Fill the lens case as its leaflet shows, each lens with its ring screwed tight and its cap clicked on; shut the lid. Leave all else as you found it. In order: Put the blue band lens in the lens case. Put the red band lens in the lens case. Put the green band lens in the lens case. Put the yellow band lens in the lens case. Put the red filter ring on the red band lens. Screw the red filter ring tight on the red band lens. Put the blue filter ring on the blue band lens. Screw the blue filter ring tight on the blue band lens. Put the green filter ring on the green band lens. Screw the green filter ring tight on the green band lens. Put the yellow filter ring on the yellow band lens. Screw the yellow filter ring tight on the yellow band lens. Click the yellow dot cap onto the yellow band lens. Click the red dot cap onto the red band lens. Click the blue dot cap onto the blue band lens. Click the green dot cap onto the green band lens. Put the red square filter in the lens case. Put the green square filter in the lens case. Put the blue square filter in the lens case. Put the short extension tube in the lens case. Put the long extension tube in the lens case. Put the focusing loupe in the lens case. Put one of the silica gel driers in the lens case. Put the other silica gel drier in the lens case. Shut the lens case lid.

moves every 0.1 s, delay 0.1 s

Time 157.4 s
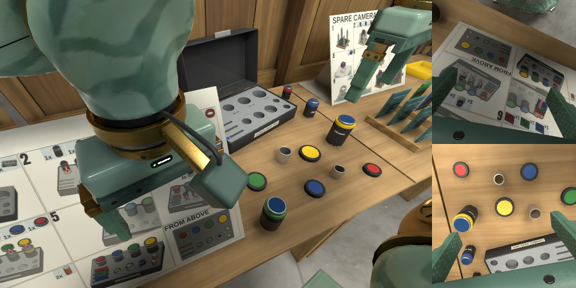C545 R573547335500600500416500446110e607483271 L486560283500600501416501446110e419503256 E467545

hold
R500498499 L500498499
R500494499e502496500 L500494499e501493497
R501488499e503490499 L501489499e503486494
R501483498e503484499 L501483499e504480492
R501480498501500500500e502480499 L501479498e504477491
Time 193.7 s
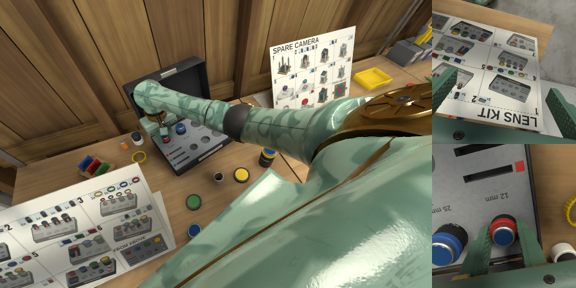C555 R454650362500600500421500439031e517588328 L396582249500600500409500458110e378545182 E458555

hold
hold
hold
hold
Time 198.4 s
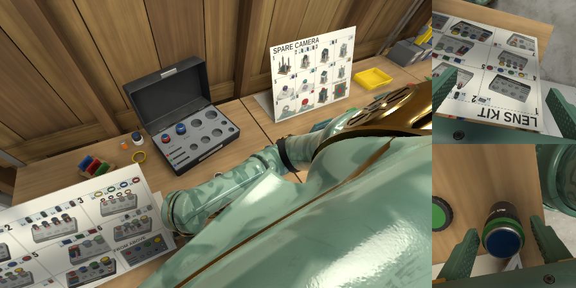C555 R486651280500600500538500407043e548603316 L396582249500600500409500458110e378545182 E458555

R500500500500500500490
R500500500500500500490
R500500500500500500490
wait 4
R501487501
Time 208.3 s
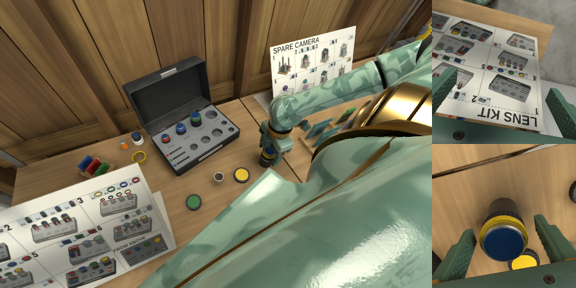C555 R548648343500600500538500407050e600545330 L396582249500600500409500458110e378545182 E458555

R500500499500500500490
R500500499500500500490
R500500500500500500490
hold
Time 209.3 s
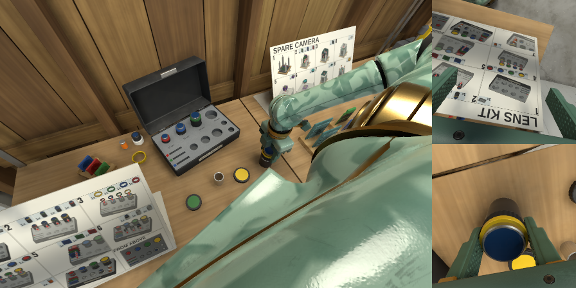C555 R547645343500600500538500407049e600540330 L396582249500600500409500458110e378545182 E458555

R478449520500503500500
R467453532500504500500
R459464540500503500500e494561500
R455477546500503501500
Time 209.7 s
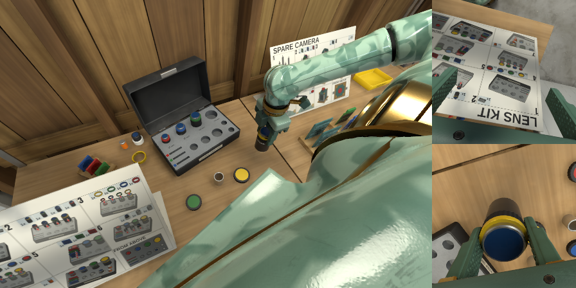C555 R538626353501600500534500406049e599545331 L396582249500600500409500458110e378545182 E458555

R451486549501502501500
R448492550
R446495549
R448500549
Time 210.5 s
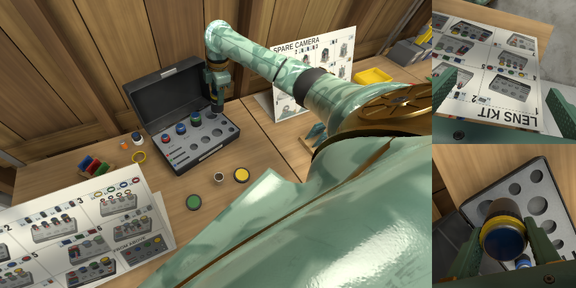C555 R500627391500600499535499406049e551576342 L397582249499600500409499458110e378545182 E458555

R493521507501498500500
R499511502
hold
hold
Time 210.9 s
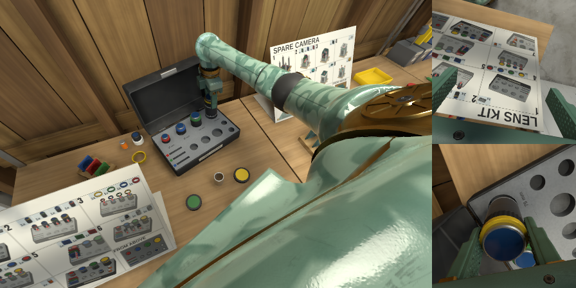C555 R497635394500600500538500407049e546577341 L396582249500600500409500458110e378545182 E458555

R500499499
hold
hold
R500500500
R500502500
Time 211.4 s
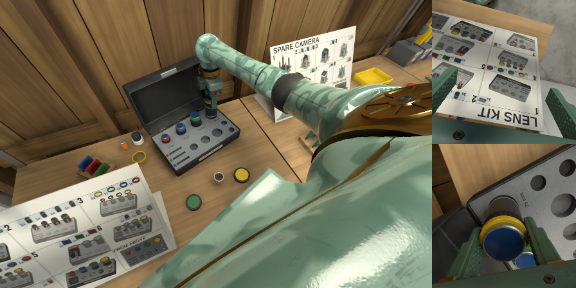C555 R497635394500600500538500407049e546578341 L396582249500600500409500458110e378545182 E458555

R500503500
R500504499
R500505499
R500505500
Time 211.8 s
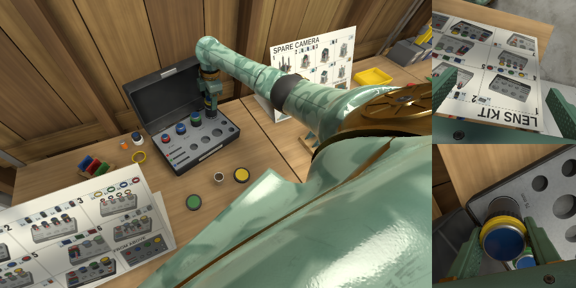C555 R497637394500600500538500408049e545578341 L396582249500600500409500458110e378545182 E458555

R500504500
R500504499
R500504499
R500504500
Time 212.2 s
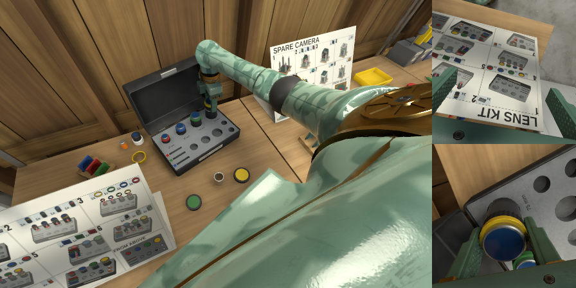C555 R497640394500600500538500408049e545579341 L396582249500600500409500458110e378545182 E458555

R500504500
R500504500
R501504499
R501504499
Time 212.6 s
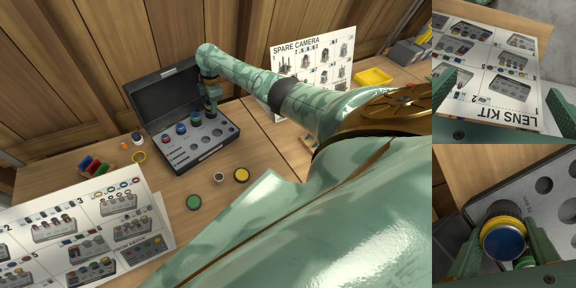C555 R497642394500600500538500408049e544579340 L396582249500600500409500458110e378545182 E458555

R500505500
R500504500
R500504500
R500504499
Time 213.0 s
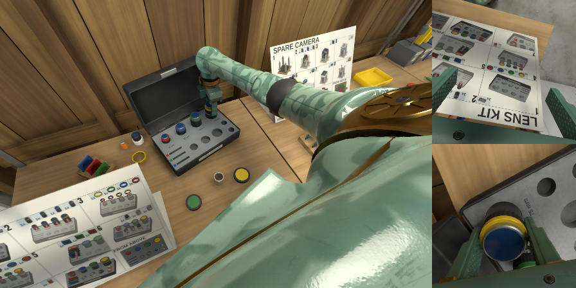C555 R497645395500600500538500408049e543580340 L396582249500600500409500458110e378545182 E458555

R500498499
hold
hold
hold
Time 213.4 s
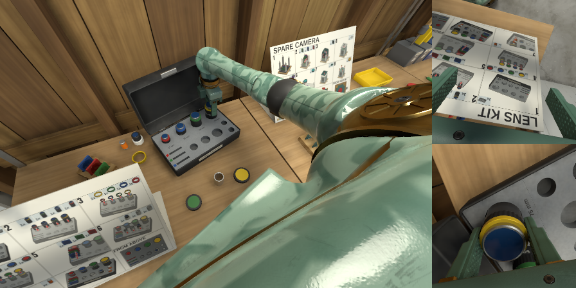C555 R497645394500600500538500408049e543580340 L396582249500600500409500458110e378545182 E458555

hold
hold
R500499500500500500514
R500501500500500500512
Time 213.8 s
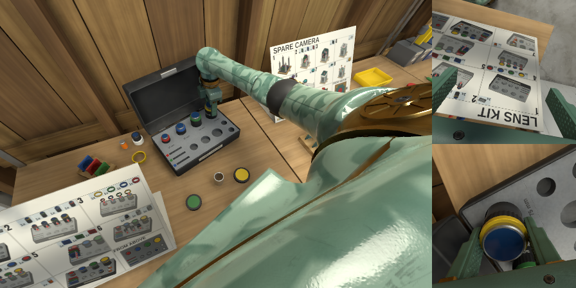C555 R497644394500600500538500408063e543580340 L396582249500600500409500458110e378545182 E458555

hold
R500499499
R501488500
R501476499500501500500
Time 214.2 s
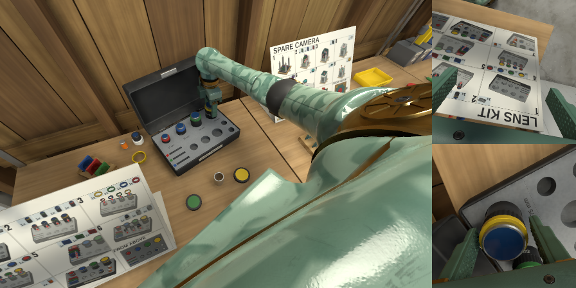C555 R497643394500600500538500407061e544580340 L396582249500600500409500458110e378545182 E458555

R499467493500504501500
R498466482499509502493
R496474462499517501500
R495486443500523499500
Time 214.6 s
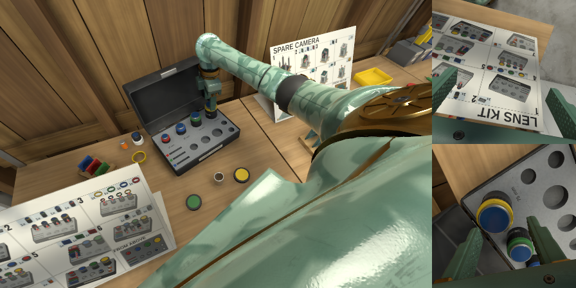C555 R495630387498600500525501403054e552579340 L396582249500600500409500458110e378545182 E458555

R494500432500523497500
R494511430499520496500
R494518435498516498500
R494519444498514501500
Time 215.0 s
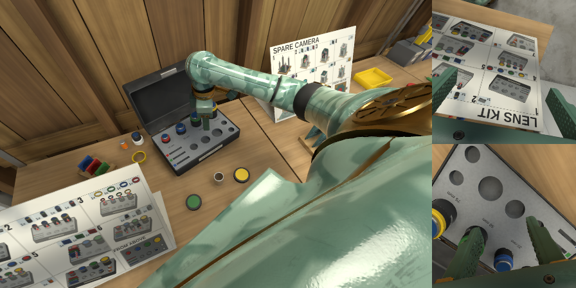C555 R493633360502600501496502400054e560582337 L396582249500600500409500458110e378545182 E458555

R496515458498510502500
R497510472499507502500
R498505486
hold
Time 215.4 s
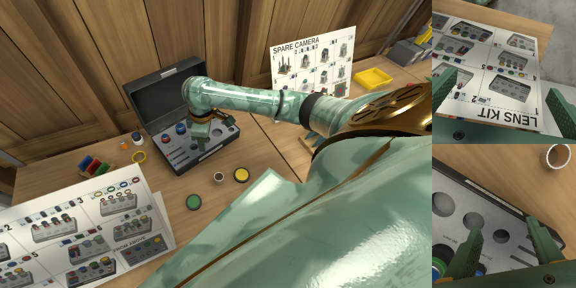C555 R491637348500600501485501401054e562585334 L396582249500600500409500458110e378545182 E458555

hold
hold
R500500499 B500500501
B502503508
B504507520
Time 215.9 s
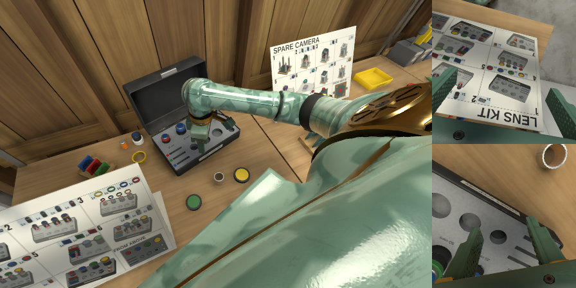C555 R491638347500600500485500401054e562585334 L396582249499600500409499458110e378545182 E458555

B507512535
B510517549
B512521560
B513525568
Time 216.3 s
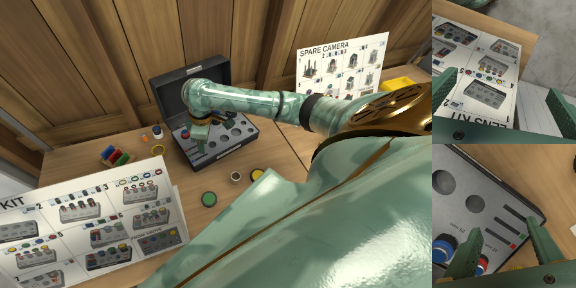C555 R491638347500600500486500401054e562585333 L396582249499600500409499458110e378545182 E458555

B514527574
B514527576
B514527575
B513525570
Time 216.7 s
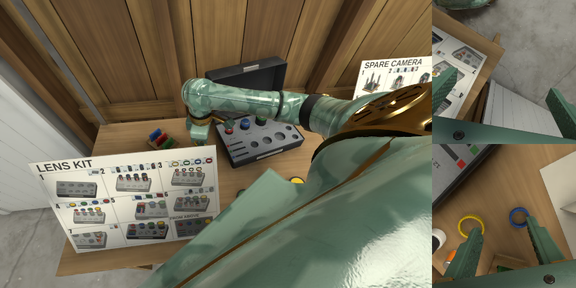C555 R491638347500600500485500401054e562585334 L397582249500600500409500458110e378545182 E458555

B512522562
B510518552
B508514539
B505509524
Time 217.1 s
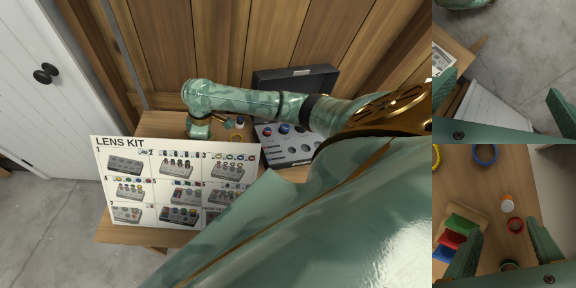C555 R491638347500600500485500401054e563585334 L397582249500600500409500458110e379545182 E458555

hold
hold
hold
hold
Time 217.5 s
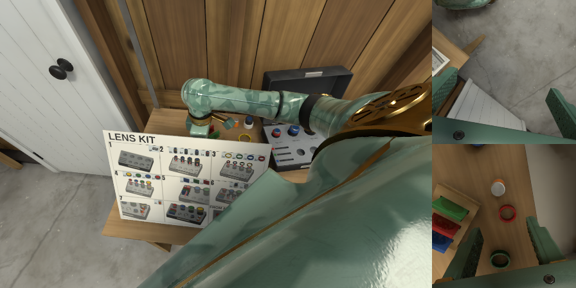C555 R491638347500600500485500401054e562586334 L396582249500600500409500458110e378545182 E458555

hold
hold
hold
R498508500
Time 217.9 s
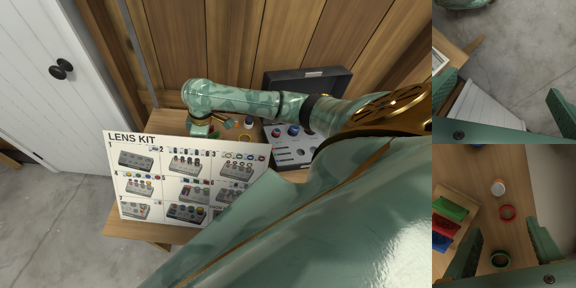C555 R491638347500600500485500401054e562585334 L396582249500600500409500458110e378545182 E458555

R496518499
R495524499500499500500
R497525499
R498520500
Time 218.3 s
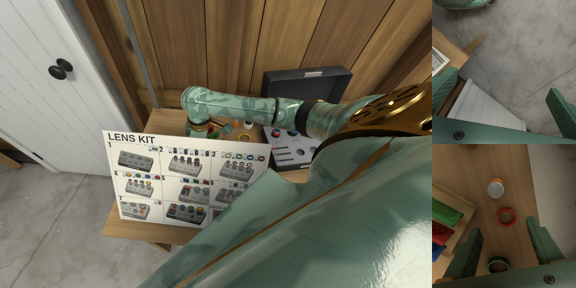C555 R489647347500600500486500401054e560589331 L396582249500600500409500458110e378545182 E458555

R500513500
R500505500
hold
hold
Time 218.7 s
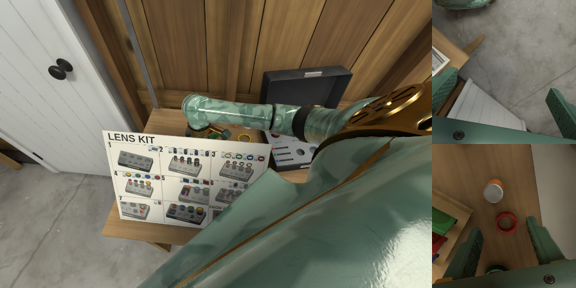C555 R489650347500600500486500401054e559591330 L396582249500600500409500458110e378545182 E458555

hold
hold
R499500500
R499499500
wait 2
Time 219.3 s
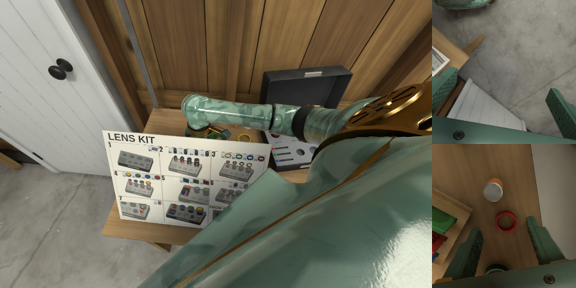C555 R489650347500600500486500401054e559591330 L396582249500600500409500458110e378545182 E458555

hold
Re500497503
Re501488511
R500500499e501481517
Re500478518
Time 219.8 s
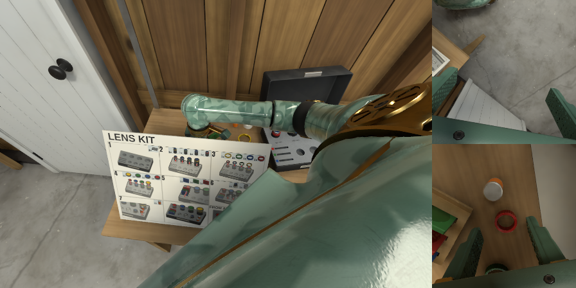C555 R489650347500600501486501401054e559587334 L396582249500600500409500458110e378545182 E458555

Re499478517
Re498478515
Re498482513
hold
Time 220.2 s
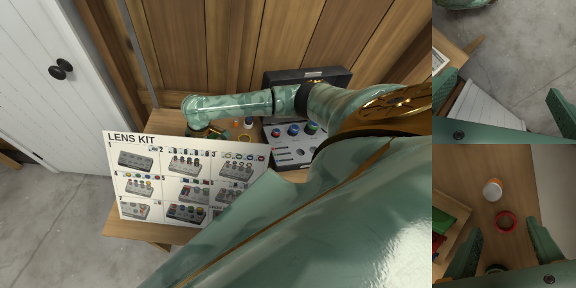C555 R489650347500600501486501401054e559578340 L396582249500600500409500458110e378545182 E458555

hold
hold
hold
R496508500
R492517501
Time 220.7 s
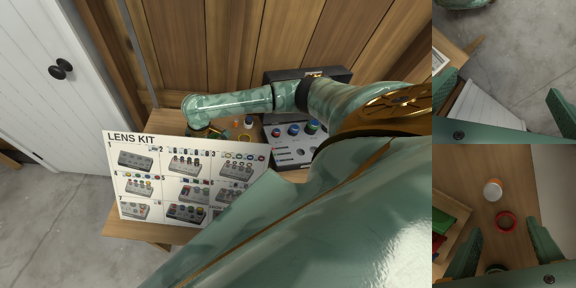C555 R489650347500600500486500401054e558578340 L397582249500600500409500458110e378544182 E458555

R493521501
R495520500
R498515500500500500500
R500510500
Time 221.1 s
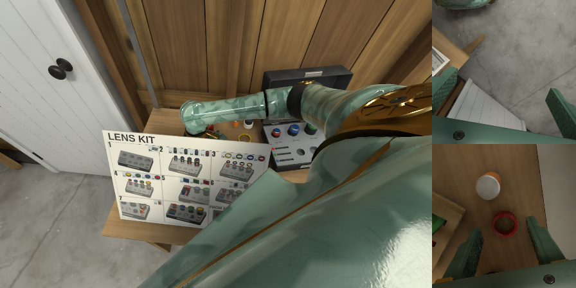C555 R486658347500600500486500401054e554582338 L397582249500600500409500458110e378544182 E458555

R500506500
R500504499
hold
hold
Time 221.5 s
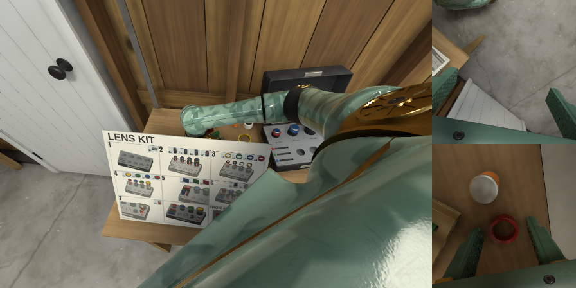C555 R486661347500600500486500401054e554583337 L397582249500600500409500458110e378544182 E458555

R500499500500500500460
R500500500500500500460
R500500500500500500460
R501500500500500500490
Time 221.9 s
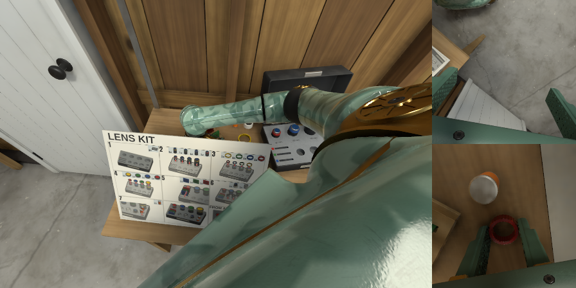C555 R486661347500600500486500401032e554583337 L397582249500600500409500458110e378544182 E458555

R501500500500500500490
R500500500500500500490
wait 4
R501488500
R503476500
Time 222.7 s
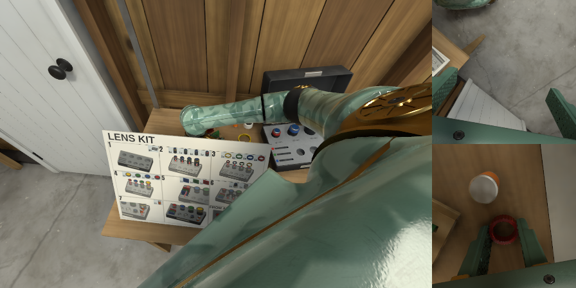C555 R486660347500600500486500401032e554582338 L397582249500600500409500458110e378544182 E458555

R512464503
R523459508500499500500
R537460512500497500500
R547465514499495499500
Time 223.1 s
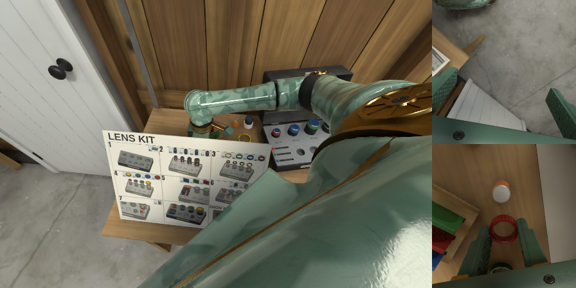C555 R495644350499600501488501401032e565573341 L397582249500600500409500458110e378544182 E458555

R554471515499493499500
R558476516499493499500
R560481516499493500500
R561483516499492500500
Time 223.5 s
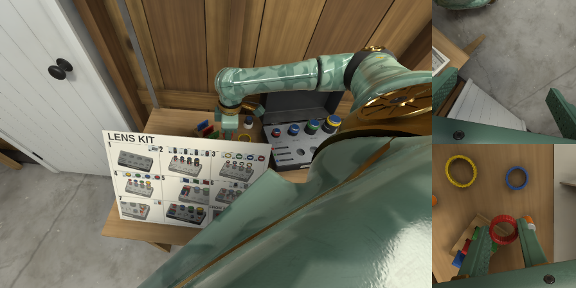C555 R518633357500600500498500400032e585558339 L397582249500600500409500458110e378544182 E458555

R561486517500491500500
R561489517500491499500
R561498516500489499500
R559507515500487500500
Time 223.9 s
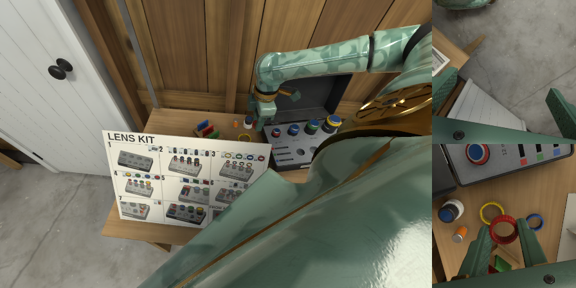C555 R543630364500600500512500401032e599541331 L397582249500600500409500458110e378544182 E458555

R548519512500488500500
R536526509500489500500
R520526505
R508519502501497500500
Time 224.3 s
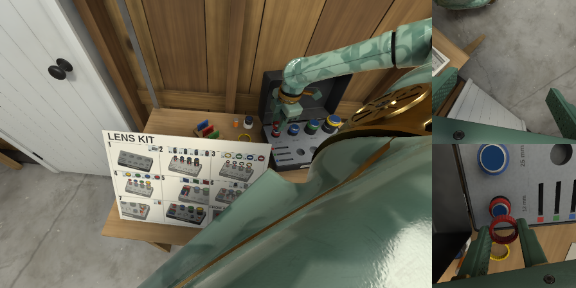C555 R559639368499600499527500404032e601539329 L396582249500600500409500458110e378544182 E458555

R501510500
hold
hold
hold
R500501501
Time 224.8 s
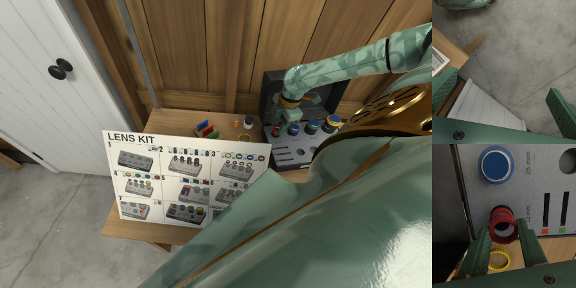C555 R559642368500600500527500404032e600540330 L396582249500600500409500458110e378544182 E458555

R501503502
R501504502
R501505501
R500505500
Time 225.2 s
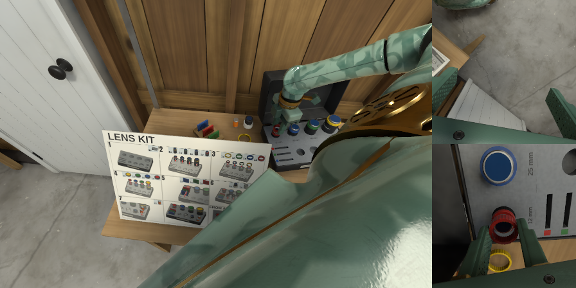C555 R559643368500600500527500404032e600541330 L397582249500600500409500458110e378544182 E458555

R500505499
R500506499
hold
R500500500
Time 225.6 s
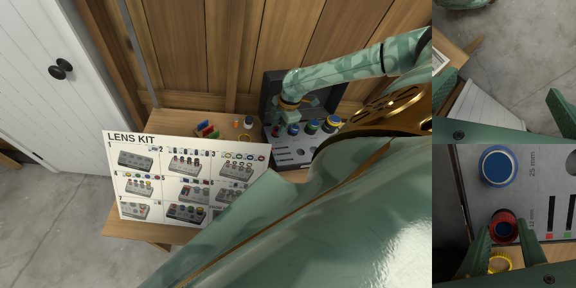C555 R559645368500600500527500404032e600543331 L397582249500600500409500458110e378544182 E458555

hold
hold
hold
hold
hold
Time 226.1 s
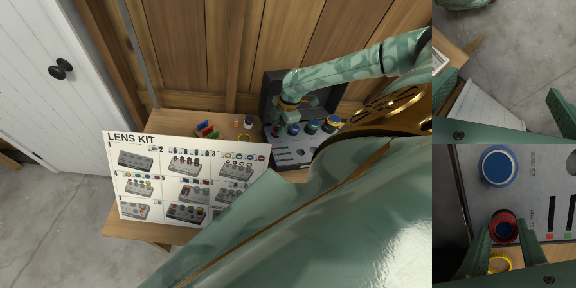C555 R559645368500600500527500404032e600543331 L397582249500600500409500458110e378544182 E458555

R500500500500502500500
R500501500500513500500
R500503500500527500500
R500503500500543500500
R500503500500554500500
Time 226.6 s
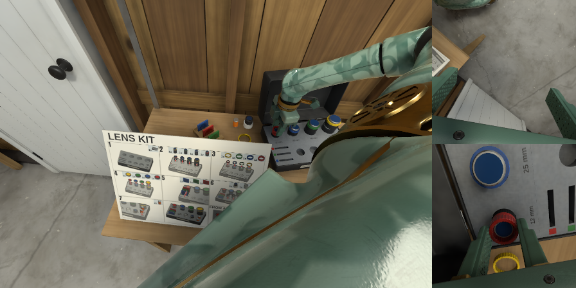C555 R559645369500600500501500400032e599543331 L397582249500600500409500458110e378545182 E458555

R500503500499560500500
R501504499500561500500
R501504499500561500500
R501504499500561500500
